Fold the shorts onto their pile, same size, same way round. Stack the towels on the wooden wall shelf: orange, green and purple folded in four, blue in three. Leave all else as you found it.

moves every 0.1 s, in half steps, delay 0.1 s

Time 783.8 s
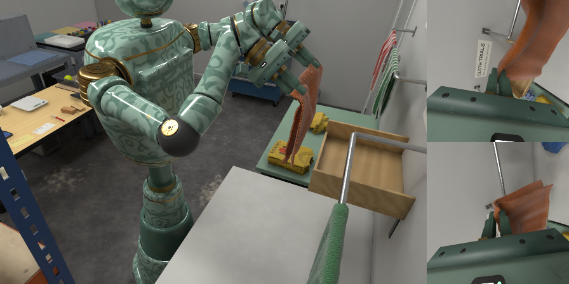C536 R555583416574558464448582525009e481594384 L574582456574557464448582525005e551573540

B494552500
B493552500
B493550500
B494548500
B494545500
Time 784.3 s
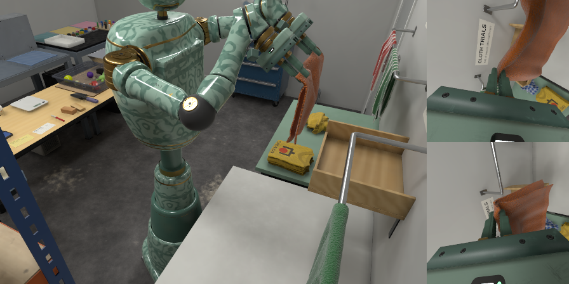C536 R563582442574558464448582525009e490594410 L583582483574557464448582525005e560573566

B494541500
B495536500
B496531500
B497526500
B498520500
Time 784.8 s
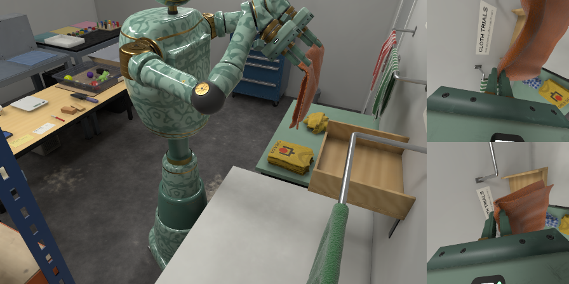C536 R569582461574558464448582525009e496594430 L589582501574557464448582524005e566573586

B498513500
B499506500
hold
hold
hold
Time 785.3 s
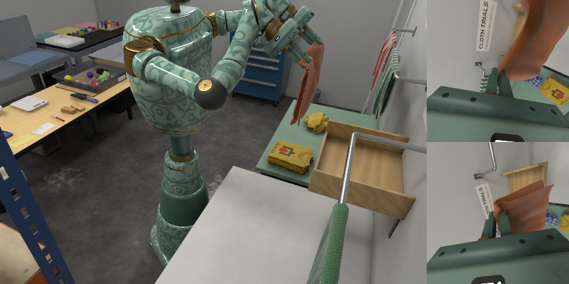C536 R571582465574558464448582525009e498594435 L590582505574557464448582525005e568573591

hold
hold
hold
hold
hold
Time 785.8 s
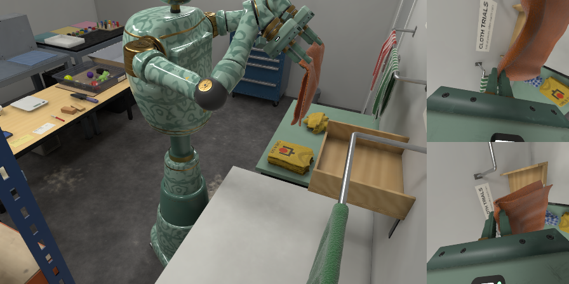C536 R571582465574558464448582525009e498594435 L590582506574557464448582525005e568573591

hold
hold
hold
hold
hold
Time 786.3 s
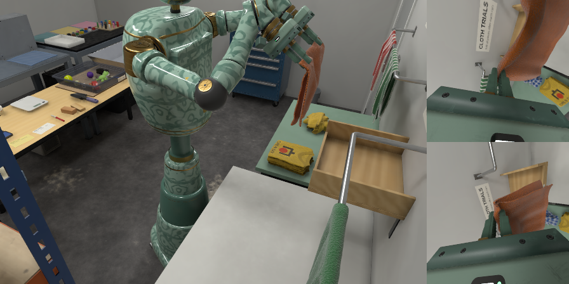C536 R571582465574558464448582525009e498594435 L590582505574557464448582525005e568573591

hold
hold
hold
hold
hold
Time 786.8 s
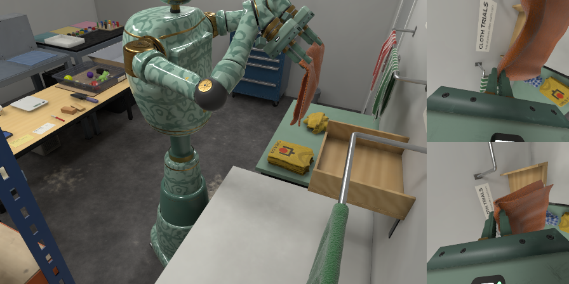C536 R571582465574558464448582525009e498594435 L590582505574557464448582525005e568573591

hold
hold
hold
hold
hold
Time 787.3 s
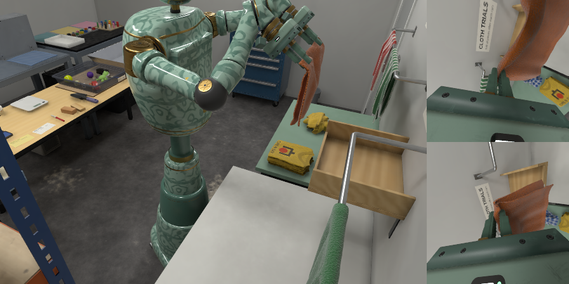C536 R571582465574558464448582525009e498594435 L590582505574557464448582525005e568573591

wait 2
R506508499 L507510501
R517520498 L518522499
R529536495 L530536497
R537544496 L537544496
R539550492499500498500 L539550497
R536550491 L538552495
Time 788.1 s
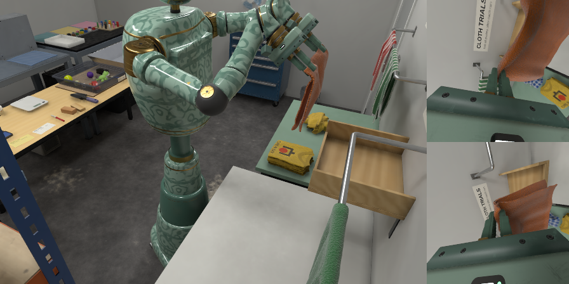C536 R576589464573558464448581525009e499600437 L596589505574558464448582525005e569579592

R535550490499498498500 L537552493
R535550490 L536552491
R533552486 L534552491
R532554487 L532552487
R531552485 L531552485
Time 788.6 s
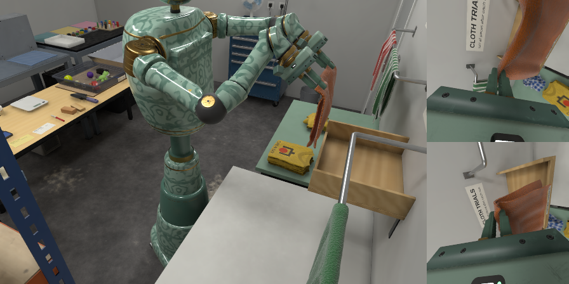C536 R586603461574557464448582525009e498608439 L606603502574558464448582525005e570589592

R531552485 L531554485
R530554484 L531554485
R529552486 L529552486
R524544489 L524542489
R516530491 L517532493
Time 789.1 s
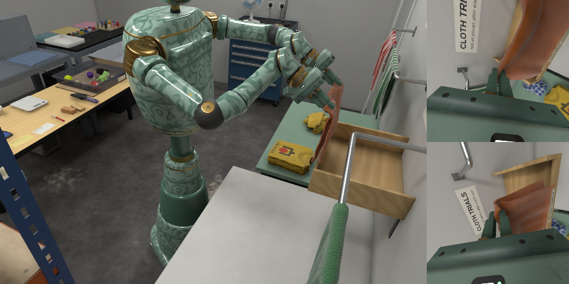C536 R595619457574557464448582525009e497613440 L615619498574558464448582525005e569598589

R511520494 L511520494
R507516496 L507516496
R511518494 L511516494
R514520492 L515520494
R518522490 L518522492
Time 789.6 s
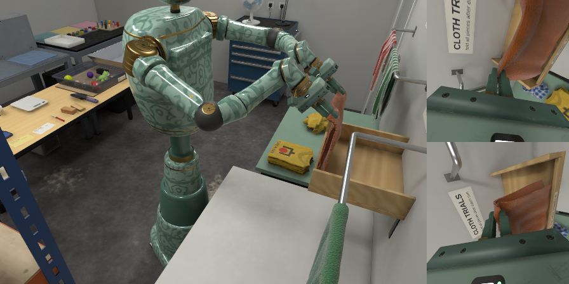C536 R599625455574557464448582525009e497615441 L618625496574557464448582525005e569600587

R519522489 L520522491
R519522489 L518522490
R520520491 L518522490
R520518491 L520522491
R519518489 L520520491
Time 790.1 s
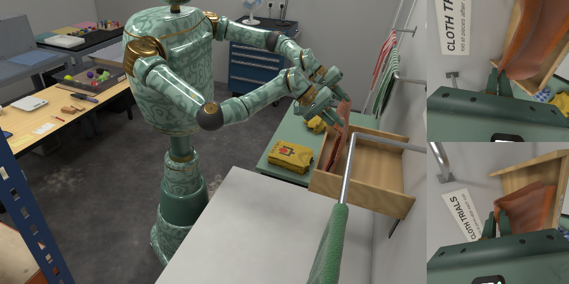C536 R604630453574558464448582525009e498615442 L623630494574557464448582525005e568602585

R519520489 L520520491
R519522489 L520520491
R520520491 L520520491
R519520489 L519522489
R519520489499500498500 L520522491
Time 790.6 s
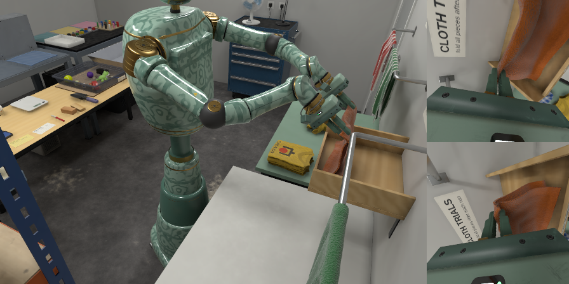C536 R609636450573558464448582525009e500615445 L629636491574557464448582524005e567604580

R518520490 L518520490
R514516492 L515514494
R511510494 L511510494
R506504499 L505504497
hold
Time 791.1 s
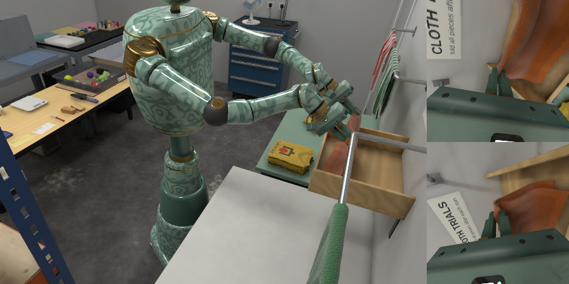C536 R614641448574557464448582525009e503614448 L634641489574557464448582524005e566606576

hold
hold
hold
hold
R502504499 L503504501502500499500
R507508496 L508510498
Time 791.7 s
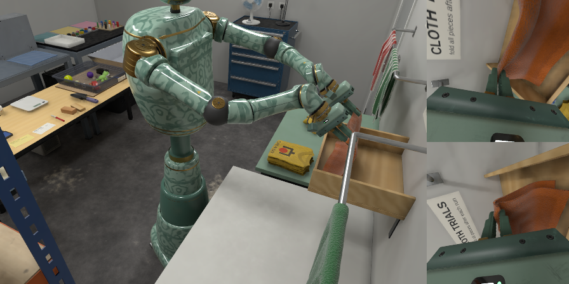C536 R614641448574557464449582525009e503614449 L634641489574557464448582524005e565606575

R513514495 L513516495
R517518493 L518518492
R518520492 L521522493
R518520490 L518522492
R518518492 L518522492
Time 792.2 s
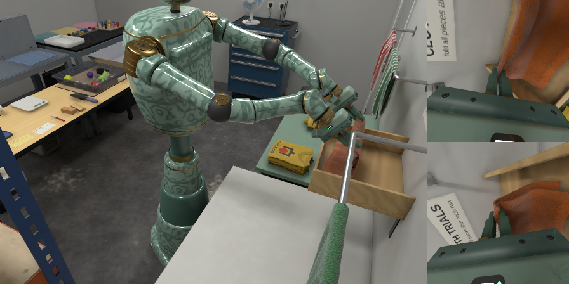C536 R618646446574557464448582525009e505614453 L639646487574557465448582525005e564607571

R518518490 L518520492
R519518489 L518520492
R519520489 L520522491
R518520492502500499500 L518522492
R512520493 L511524494
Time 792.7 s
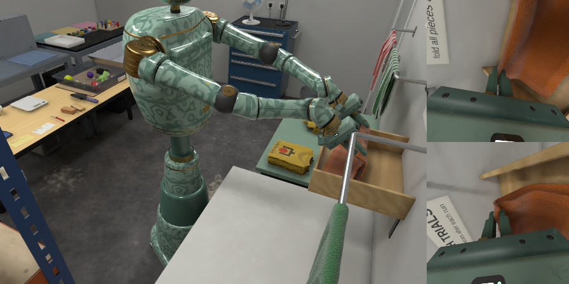C536 R624653443574558465448582525009e511610464 L645653484574557464448582525005e558608559

R498522501 L498522501502498499500
R484522509 L486518508
R475522512 L479516512
R470520512 L476518511
R473520513 L476518511
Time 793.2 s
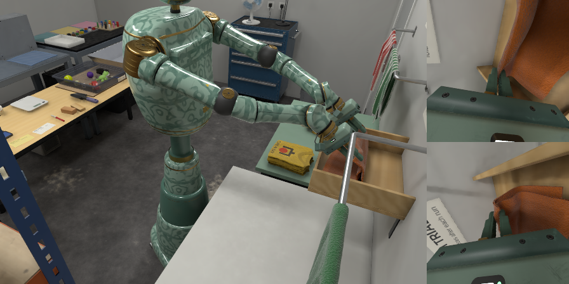C536 R621658445574557465449582525009e508615460 L642658486574557465448582525005e559611562

R475520514e480518472 L476518511
R477520513 L477520513
R477522513 L479520512e507508526
R476524511 L480520509
R479522512 L480520509
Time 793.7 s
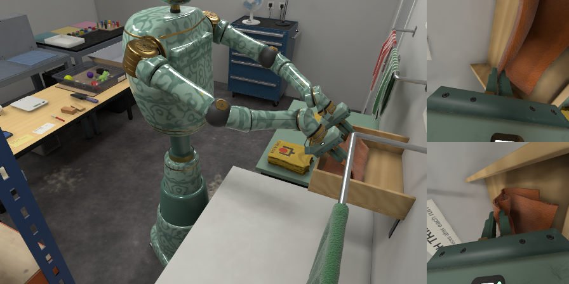C536 R615663448574557465449582525009e504620455 L636663488574557465448582525005e560614568

R480524509 L480524509
R481524511 L482524510
R480526509499500503500 L484524509
R482524508 L483526507
R483528507 L483526507
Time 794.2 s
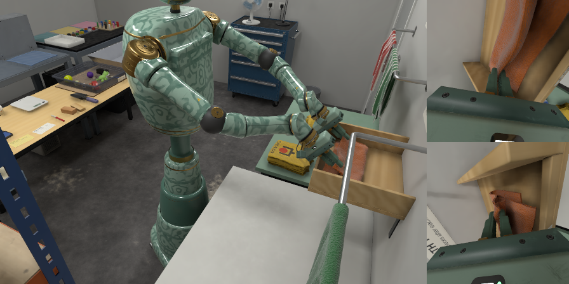C536 R610670450574558464448582525009e500625453 L632670491574558465448582525005e561618572

R486526508 L486526508
R489522506 L489522506
R493516504 L493516504
R496508502
hold
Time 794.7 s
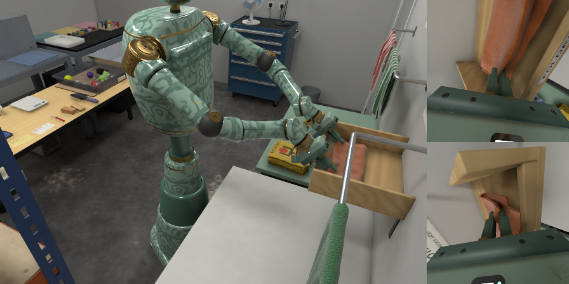C536 R608675451573558464448582525009e498628453 L629676492574558465448582525005e559621573

hold
hold
R495502503502498499500 L496504502499502498500
R491504505502498499510 L496508500497502499511
R495502503500500500507 L497504499
R498496501500500500511 L501494497500500500515
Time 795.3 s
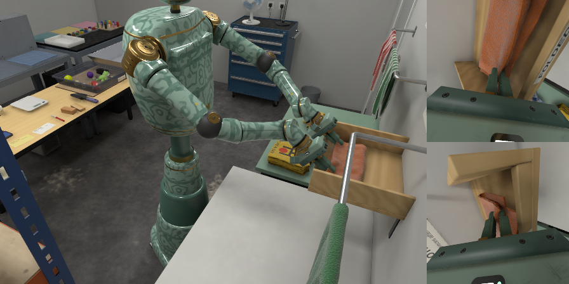C536 R607676452574558465448582525009e497629453 L629677492574557464449582525016e559622574

R500494500 L500492500
R498494501 L500492500
L498494501
R496498500
R492498502 L495498503
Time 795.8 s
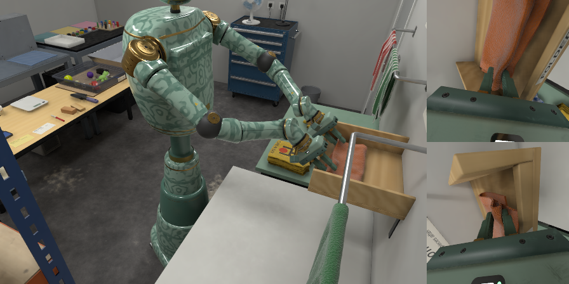C536 R607675452574558465448582525020e497629452 L629675492574557464449582525020e559622574

R489498506 L489498506
R482498510 L482498508
R479498512 L478498510
R476496511 L477494513
R476494511 L478492510
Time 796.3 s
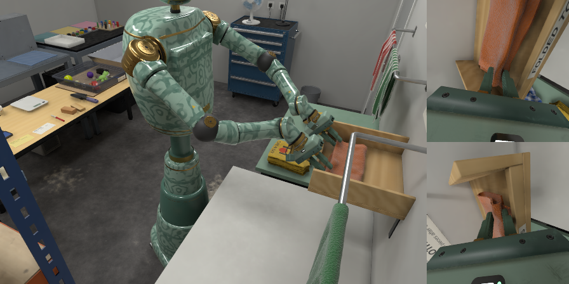C536 R602675454574557465448582525020e493631449 L624675494574557464449582525020e560623579

R482492510 L482492510
R486490508500500500503 L485490506500500500503
R477484513 L481482511
R466474517500500500508 L471470514500500500508e509490529
R458450519501500502500 L459448521e514482538
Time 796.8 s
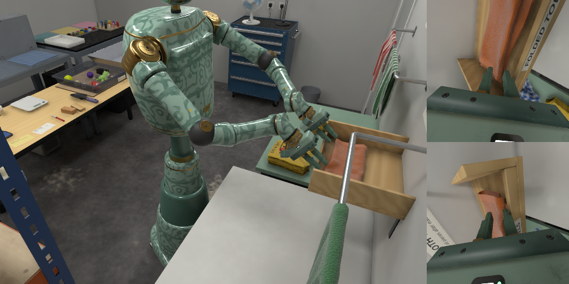C536 R598671456574557465449582525030e490633446 L620671496574557464448582525031e562622585

R451430518501500506508 L450426525501500502507
R460414497501500506500e489476463 L454414528501500506500
R469414481504500507508 L466414526502500508508
R474414466504500507500 L479416523504500507500
R475412459504500507505 L485414522504500507505
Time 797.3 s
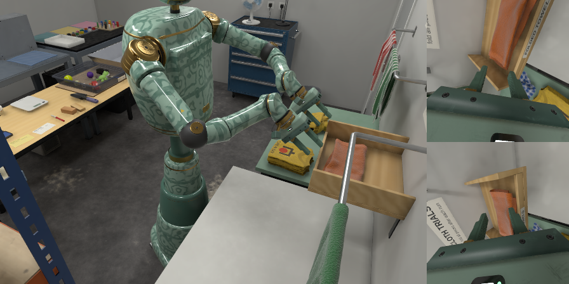C536 R589653455572561466445579527046e486629439 L610653503571560465445580526046e565617593

R473412455502500508500 L489414522504500507500
R474412453502500508500 L496412518504500507500e515446510
R476414452504500507500 L504414516504500507500
R477418451503502505505 L506416515503500505505
R476420449503500505500 L506418515503500505500
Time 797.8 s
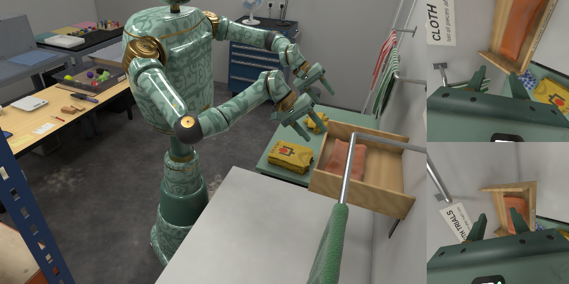C536 R582631443568566468441575529056e483619430 L609631508568566467441575529056e568605597

R475420447503500505500 L507418517503498505500
R474420444503500505500 L509422516503498505500
R475424443503502505504 L510426515503500505504
R480438452 L509440513503500505500
R487458464500500504500 L508456510
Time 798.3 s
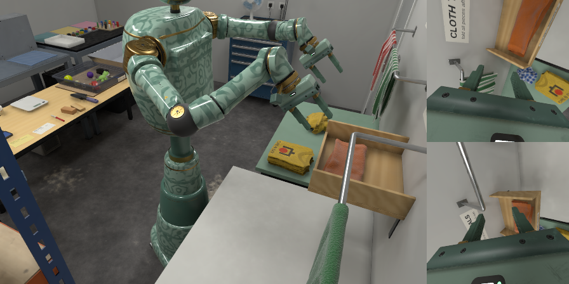C536 R576611429565570470437572531060e480607423 L611611512565570469438572531060e570594598

R493478483 L503478505
R497492495500500500500 L501492502
hold
hold
hold
B501495500
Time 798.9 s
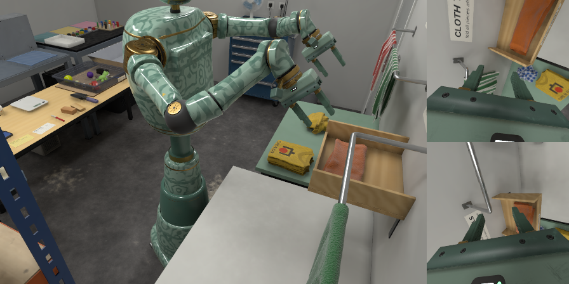C536 R575607426564571470436571530060e479604421 L612607512564570469437571531060e570590598

B502487500
B503477500
B505468500
L495498491500500500500 B506460499
B507453499
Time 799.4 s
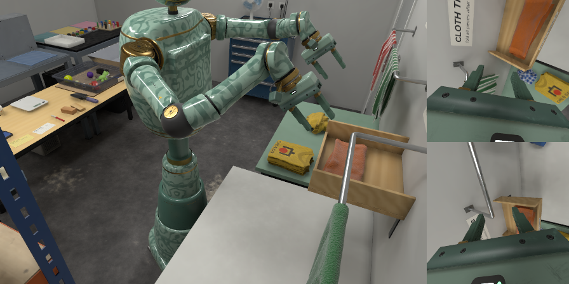C536 R572607418564571470436571530060e476604413 L610607505564570469437571531060e568590590

B508448499
B509444500
B509442500
B509441499
B509442499
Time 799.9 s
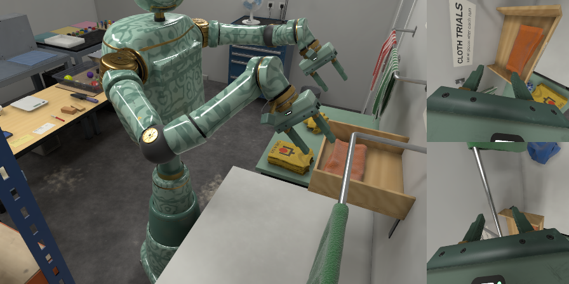C536 R564607391564571470436571531060e468604386 L602607478564570469437571531060e560590563

R498498501 B508445499
B507450500
B507456499
B506463499
B504470500
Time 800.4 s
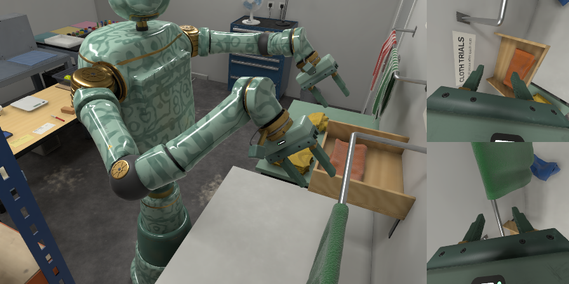C536 R555607363564571470437571531060e459604360 L593607450564570469437571531060e552590536

B503479500
B502489500
hold
hold
hold
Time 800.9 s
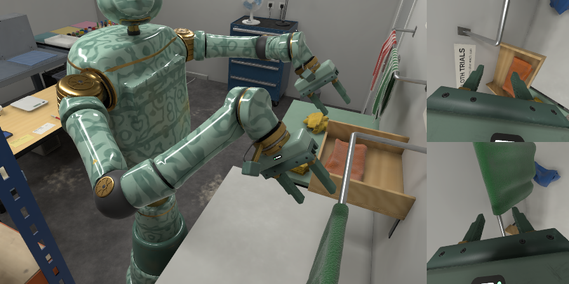C536 R552607354564571470437571531060e456604351 L590607441564570469437571531060e549590527

hold
hold
R503504494
R514510492
R524516489
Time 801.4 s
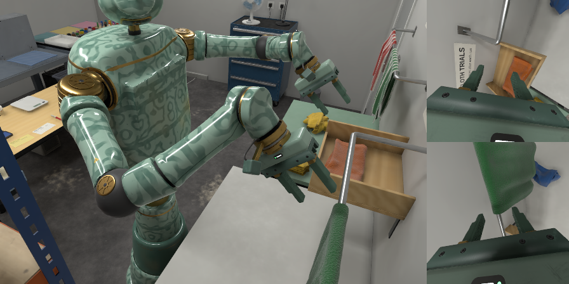C536 R552607354564571470437571531060e457604351 L590607441564570469437571531060e549590527

R528522485500500500494
R529526482
R527528483500500500493
R529528486500500500493
R527526487
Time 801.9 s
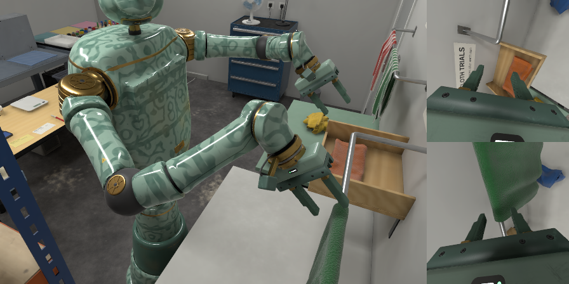C536 R560613350564571470436570531053e460606353 L590607441564570469437571531060e549590527

R522522490499500498493
R515518494
hold
hold
hold
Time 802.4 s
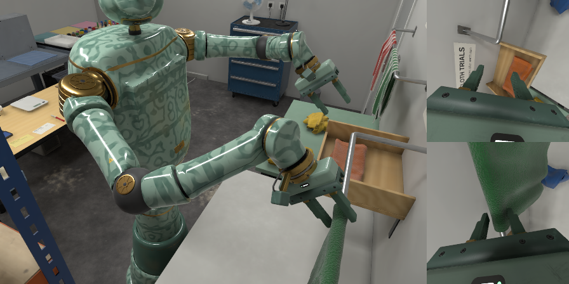C536 R565619348564571470436571531040e462608356 L590607441564570469437571531060e549590527

hold
hold
hold
R499500498500500500497
R497500499500500500496
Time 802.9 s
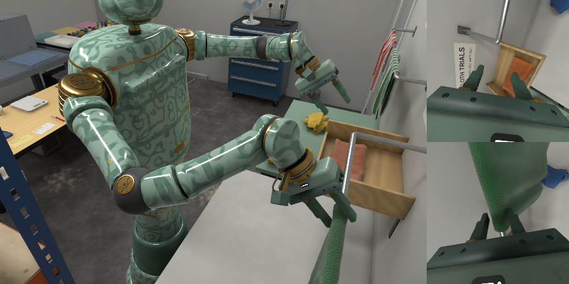C536 R565619348564571470436571531040e462608355 L590607441564570469437571531060e549590527

R498498501
R498498501500500500497
hold
R500500500500500500497
hold
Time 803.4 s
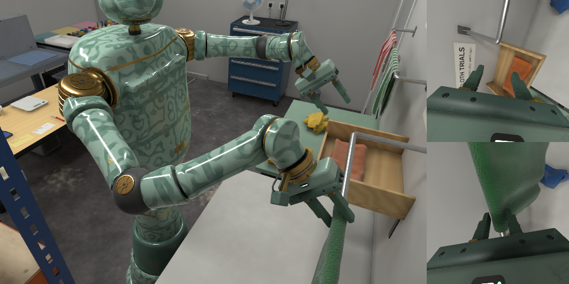C536 R565619348564571470436571531033e462608355 L590607441564570469437571531060e549590527

R498498501500500500497
R498498501
R498498501500500500497
hold
R498498501500500500497
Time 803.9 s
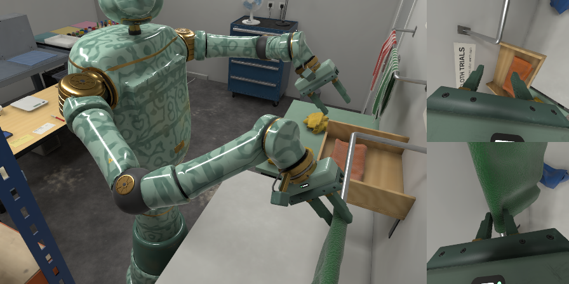C536 R565619348564571470436571531024e462608355 L590607441564570469437571531060e549590527

hold
R498498501500500500497
hold
hold
hold
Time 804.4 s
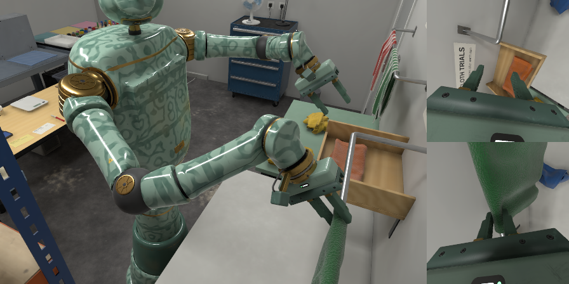C536 R565619348564571470436570531021e462608355 L590607441564570469437571531060e549590527

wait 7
R499498503
hold
hold
R502496508
R506496515
R513498527 L499498503
R517498534
R519498538 L503500505
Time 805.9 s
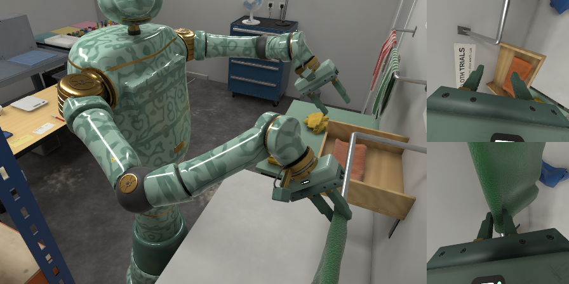C536 R566619351564571470436570531021e464607357 L590607441564570469437571531060e549590527

R519498538
R519498538
R519498538
R519498538499500498500 L499500503
R519498538 L500500504
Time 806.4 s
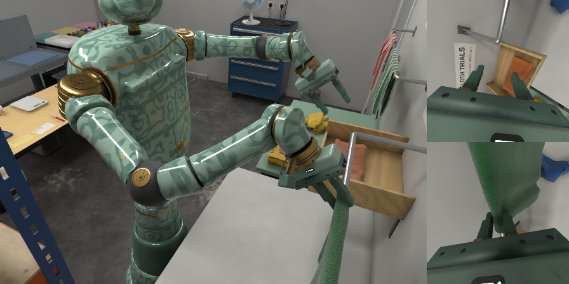C536 R570619359563571470436570531021e469607361 L590607441564570469437571531060e549590527

R519498538
R519498538
R519498538
R520498537 L501498502
R519498535 L502498504
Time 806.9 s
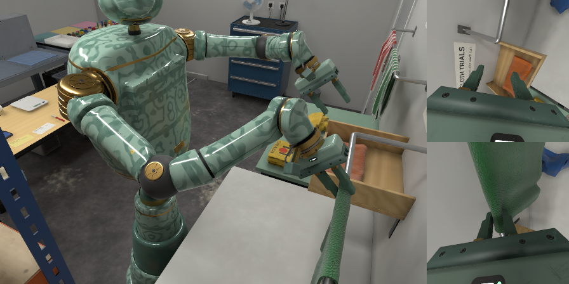C536 R574619368563571469436571531021e474607365 L590607442564570469437571531060e549590527

R519496538
R520498537
R520498537
R520496537 L502500504
R520498537
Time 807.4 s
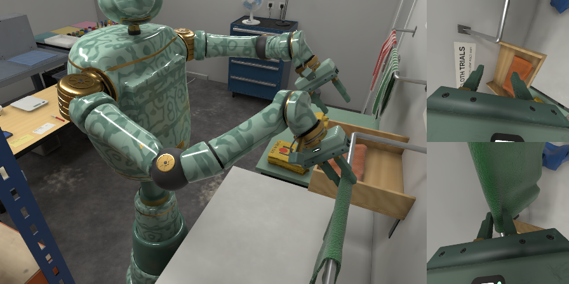C536 R578619376563571469436570531021e478606371 L590606442564570469437571531060e549590528

R520498537
R522496536
R522496536 L502500504
R522496536501500497496
R522496536501500497509
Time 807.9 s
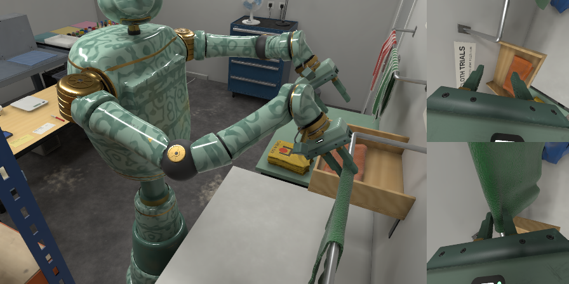C536 R582619385563571469436570531021e483605377 L591606442564570469437571531060e549590528

R523496538501498497509 L504502503
R524498535
R522496536
R521496534
R522496531 L503500501
